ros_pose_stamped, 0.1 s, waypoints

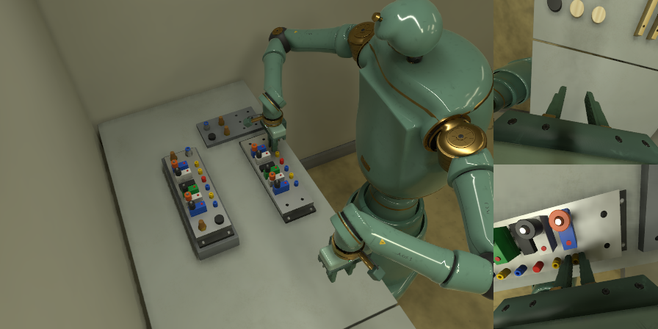R 399 -209 847, 0 0 -100, 11 -99 0, 14. L 423 367 982, 0 0 -100, 99 11 0, 36. Camera 722 759 1920, -15 -64 -75, -96 28 -5
right_pose: {position: {x: 0.3993, y: -0.2087, z: 0.8473}, orientation: {x: -0.998, y: -0.055, z: -0.001, w: 0.001}}
right_gripper: {position: 0.0135}
left_pose: {position: {x: 0.4233, y: 0.3671, z: 0.9825}, orientation: {x: 0.666, y: 0.746, z: 0.001, w: 0.000}}
left_gripper: {position: 0.0358}

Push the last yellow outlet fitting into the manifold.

right_pose: {position: {x: 0.3996, y: -0.2089, z: 0.8484}, orientation: {x: -0.999, y: -0.054, z: 0.000, w: 0.001}}
right_gripper: {position: 0.0000}
left_pose: {position: {x: 0.4246, y: 0.3667, z: 0.9824}, orientation: {x: 0.661, y: 0.750, z: -0.001, w: 0.000}}
